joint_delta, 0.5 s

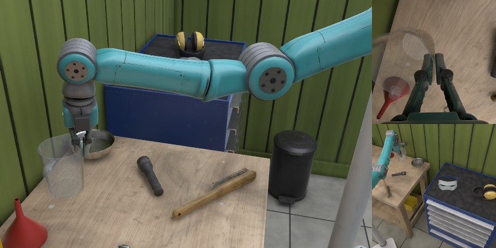R joints -56 63 39 -8 -97 81, 790 667 105, 15 -2 -99, -43 -90 -5, 4. Camera 61 1047 626, 62 -61 -49, -69 -72 3

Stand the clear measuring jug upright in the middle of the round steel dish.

R541476622501410447496
